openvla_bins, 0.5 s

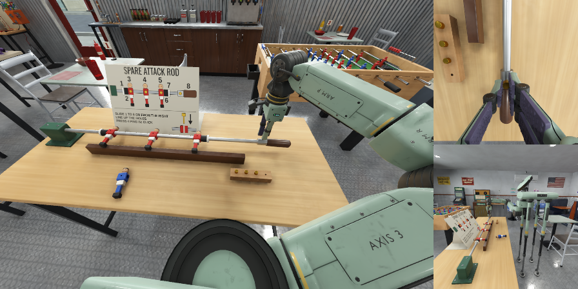R 187 -41 563, -1 67 74, 8 -74 67, 10. Base. Camera 494, 0 -68 -74

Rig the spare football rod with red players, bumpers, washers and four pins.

128 137 139 128 128 128 0 128 128 128
